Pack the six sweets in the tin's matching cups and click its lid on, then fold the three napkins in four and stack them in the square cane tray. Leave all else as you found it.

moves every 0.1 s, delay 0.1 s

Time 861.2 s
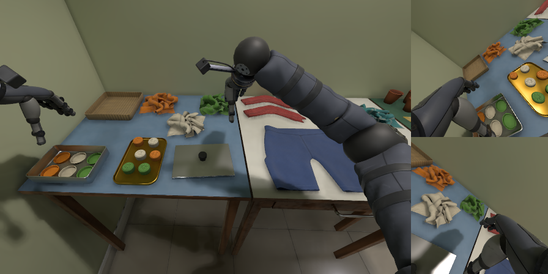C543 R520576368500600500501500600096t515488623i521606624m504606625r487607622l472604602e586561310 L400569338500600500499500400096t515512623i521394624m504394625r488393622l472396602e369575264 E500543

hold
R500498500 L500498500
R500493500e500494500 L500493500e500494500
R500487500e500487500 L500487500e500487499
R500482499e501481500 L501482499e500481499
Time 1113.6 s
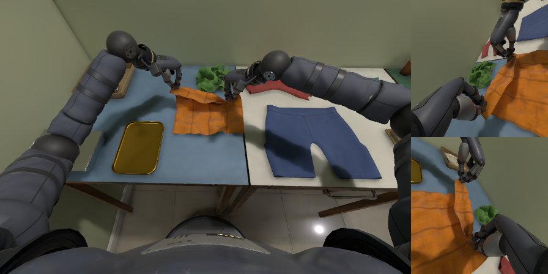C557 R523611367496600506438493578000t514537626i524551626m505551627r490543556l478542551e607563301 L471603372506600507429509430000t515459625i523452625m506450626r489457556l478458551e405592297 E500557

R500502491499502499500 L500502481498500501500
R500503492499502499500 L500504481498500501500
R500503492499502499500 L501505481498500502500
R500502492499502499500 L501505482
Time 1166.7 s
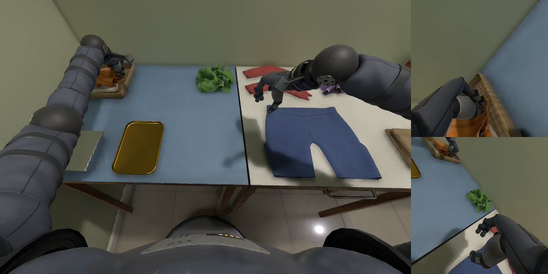C557 R547597345500600500458500591040t515519624i523574625m506574625r490540566l479539559e625555281 L401622414476597502494501400000t514461626i524451625m507449627r490460566l479461559e413578310 E500557

Lt502480492i497509496m498511494r500500497l501500497
Lt503475490i496511495m498513493
Lr500500497
Lr500500497l501500498
Ll500500498
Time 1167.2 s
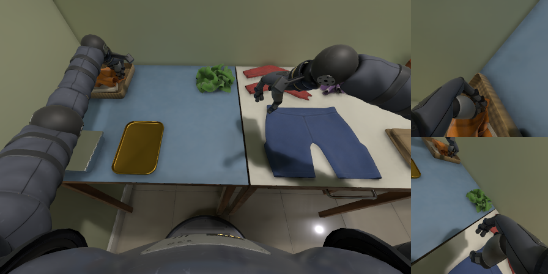C557 R547597345500600500458500591040t515519624i523574625m506574625r490540566l479539559e626555281 L401623414476597502494500400000t514459625i524453625m509450626r490460562l479461556e413578310 E500557

Lm496512493r500500497l500500498
Lr500500497l500500498
Ll500499498
Lt503478491i496509496m496511494r500499498l500499498
L499501499t503480492i497508496m497510494r500499498l500499498
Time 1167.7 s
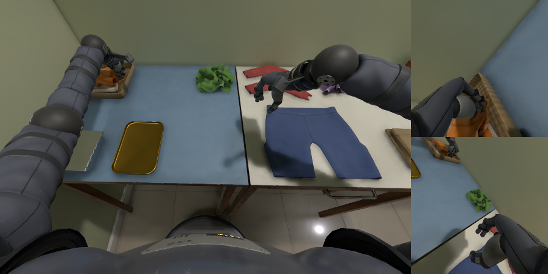C557 R547597345500600500458500591040t515519624i523574625m506574625r490540566l479539559e626555281 L401623414476597502494500400000t514459625i524453625m508450626r490460559l479460553e413578310 E500557

L499499500t503482493i497507497m498510495
L498495500m501509495r499499499l500499499
L498490500t503484494l500499499
L497486501i498507497r500499499
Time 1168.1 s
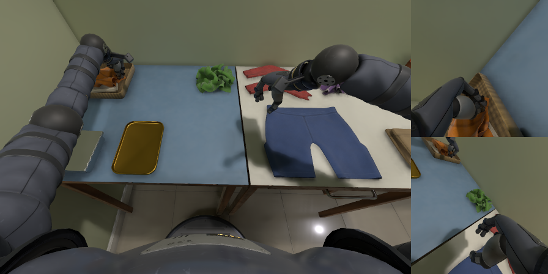C557 R547597345500600500458500591040t515519624i523574625m506574625r490540566l479539559e626555281 L401621414476597501494500400000t513459625i523452625m506450626r490459557l478459551e413577310 E500557

L496486501t503485495m499508496r500498499
L495486501502498500500i498506498
L495486501504496500500
L494486501505495500500
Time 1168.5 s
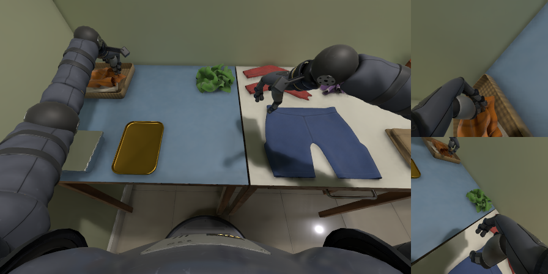C557 R547597345500600500458500591040t515519624i523574625m506574625r490540566l479539559e626555281 L399615414476597503496502400000t514459625i524453625m507450626r490457556l478458551e411576310 E500557

L493487500505495500500
L495490500504496500500
L497492501503497500500
L497494501t502486495
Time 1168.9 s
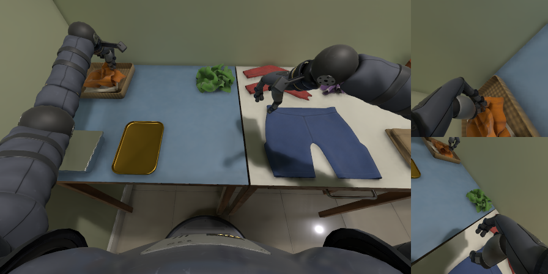C557 R547597345500600500458500591040t515519624i523574625m506574625r490540566l479539559e626555281 L397610415475597508503509400000t514459625i524452625m507450626r490457556l478458551e409577308 E500557

L498496500501499500500
hold
hold
hold
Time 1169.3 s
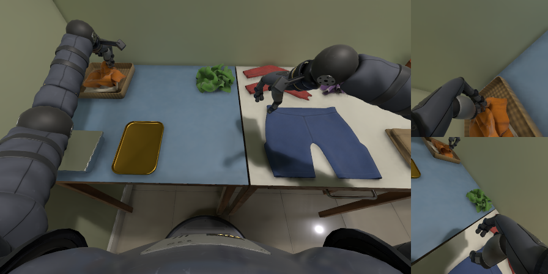C557 R547597345500600500458500591040t515519624i523574625m506574625r490540566l479539559e626555281 L396608415475596509505510401000t514459625i524452625m507450626r490457556l478458551e408577308 E500557

L501501499500501500500
L502503498500502499500
L503506497499504499500
L505509495498506499500
L507512494498508498500
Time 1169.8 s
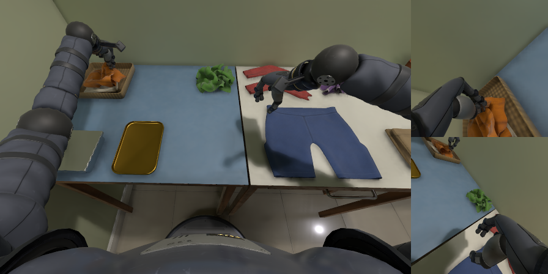C557 R547597345500600500458500591040t515519624i523574625m506574625r490540566l479539559e626555281 L397610414477597509500509400000t514459625i524452625m507450626r490457556l478458551e407578307 E500557

L507513494498509498500
L506514494499508498500
L506514494499507498500
L504512496500505499500
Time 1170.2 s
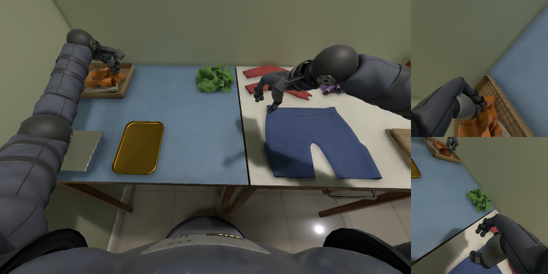C557 R547597345500600500458500591040t515519624i523574625m506574625r490540566l479539559e626555281 L400617411480598509488507401000t513459625i523453625m507450626r490457556l478458551e406582304 E500557

L502510498500504499500
L502507498500503499500
L501504499
hold
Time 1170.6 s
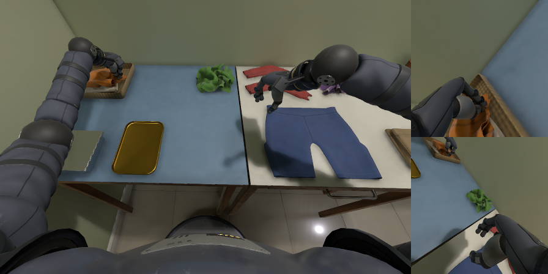C557 R547597345500600500459500591040t515519624i523574625m506574625r490540566l479539559e626555281 L402620410482598510482507402000t513459625i523453625m507450626r490457556l478458551e406584303 E500557

L501500500
hold
hold
Lm499507496
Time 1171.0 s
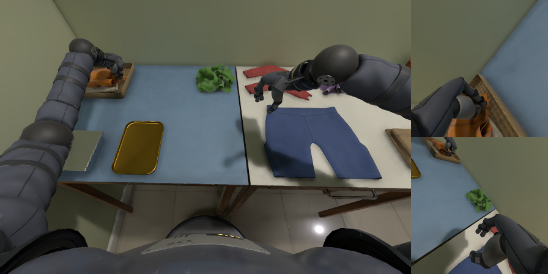C557 R547597345500600500459500591040t515519624i523574625m506574625r490540566l479539559e626555281 L402621410482598510483507402000t513459625i523453625m507450626r490457556l478458551e406584303 E500557

L500500501t502492497i500500499m499502498r500501502l500501501
L500500503t502505499i501489502m500491499r500501504l501502506
L501499504t502513500i501483501m500484500r500502508l501502505
L501499503t501515500i500484501m500485499l500501504
L501499503i499488500r500501505l500500502
